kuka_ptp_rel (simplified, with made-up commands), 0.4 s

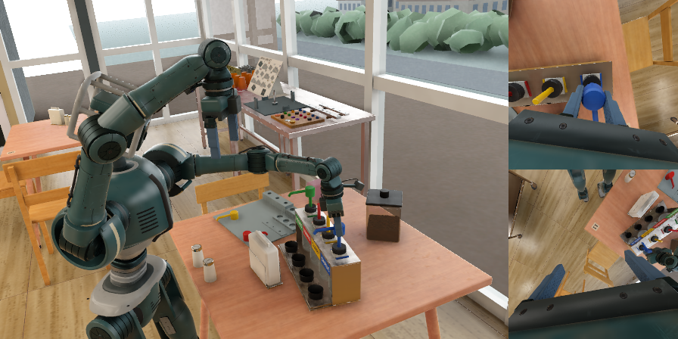R joints 155 7 -125 52 -27 115 -141, 401 -95 1468, 1 0 -100, 0 100 0, 110. L joints 85 30 -77 62 77 -91 -139, 619 229 1070, 14 1 -99, 19 -98 2, 35. Torso joints 481. Base. Camera 788 -996 1804, -31 87 -38, 95 30 -8

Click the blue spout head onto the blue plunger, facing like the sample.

R: PTP_REL {A1 -0.88, A2 -0.79, A3 -0.13, A4 -1.72, A5 -0.21, A6 0.60, A7 -0.59}
L: PTP_REL {A1 0.29, A2 0.50, A3 -0.14, A4 1.73, A5 -0.78, A6 0.06, A7 0.81}
L: GRIP(27.7)
